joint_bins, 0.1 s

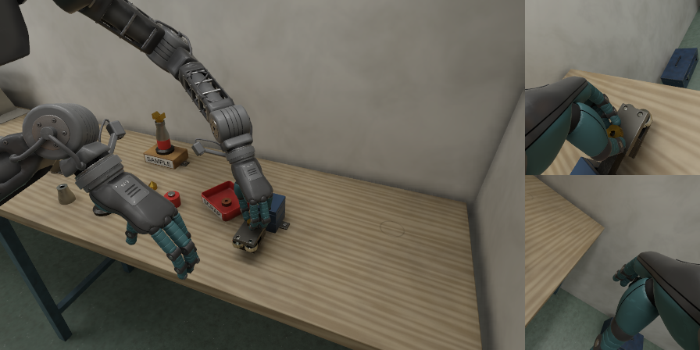R joints 9 5 -39 115 -14 -90 37, 459 -23 200, 0 0 -100, 100 0 0, 96, tips 15 -12 123, 21 106 124, 4 106 125, -13 107 122. L joints 19 49 -47 99 44 -42 6, 501 218 79, 0 0 -100, -84 55 0, 19, tips 17 -30 124, 23 -63 125, 6 -66 125, -10 -41 58. Torso joints 578. Base. Camera 763 -308 597, -34 76 -56, 92 40 -1

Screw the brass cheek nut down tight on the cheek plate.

128 128 128 128 128 128 128 255 128 128 128 128 128 128 128 128 128 128 128 128 137 128 122 118 162 124 80 11 128 128 128 128 128 128 128 128 128 128 128 128 128 128 128 128
